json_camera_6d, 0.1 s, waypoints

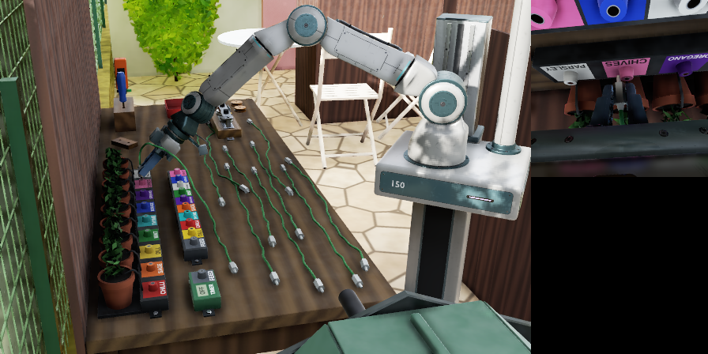R -327 -20 1660, -67 73 15, 22 39 -90, 15. Base. Camera 699, 0 -92 -39
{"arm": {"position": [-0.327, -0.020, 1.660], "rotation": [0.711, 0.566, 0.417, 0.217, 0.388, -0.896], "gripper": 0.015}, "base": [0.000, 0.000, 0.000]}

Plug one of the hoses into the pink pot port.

{"arm": {"position": [-0.323, -0.024, 1.645], "rotation": [0.723, 0.553, 0.413, 0.224, 0.379, -0.898], "gripper": 0.000}, "base": [0.000, 0.000, 0.002]}
